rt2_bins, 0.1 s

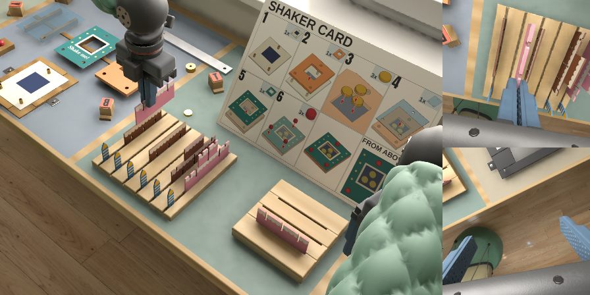R 633 -577 283, 0 0 -100, 0 -100 0, 110. L 648 4 145, 0 0 -100, 25 -97 0, 2. Camera 223 -719 903, 45 52 -73, 79 -61 5

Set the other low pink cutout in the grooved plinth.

0 128 128 128 128 128 128 0 132 119 129 128 128 138 255
